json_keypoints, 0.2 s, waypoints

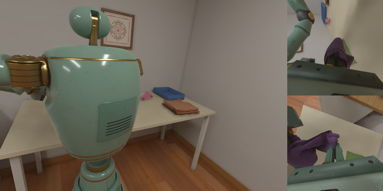R 493 88 259, 13 37 -92, 95 22 22, 7. L 384 66 245, 26 -89 -36, 14 41 -90, 4. Base. Camera -566 320 564, 64 -70 -31, -71 -70 11
{"right": {"points": [477.1, 44.3, 369.7, 479.9, 85.4, 256.2, 505.3, 91.4, 262.1]}, "left": {"points": [352.6, 173.1, 288.8, 385.8, 70.8, 234.2, 382.5, 61.0, 255.8]}, "base": [0.0, 0.0, 0.000]}

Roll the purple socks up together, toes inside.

{"right": {"points": [478.5, 41.3, 367.3, 478.2, 85.3, 255.0, 501.7, 90.7, 259.7]}, "left": {"points": [353.5, 173.3, 287.8, 387.5, 70.3, 235.6, 382.1, 61.7, 252.8]}, "base": [0.0, 0.1, 0.000]}
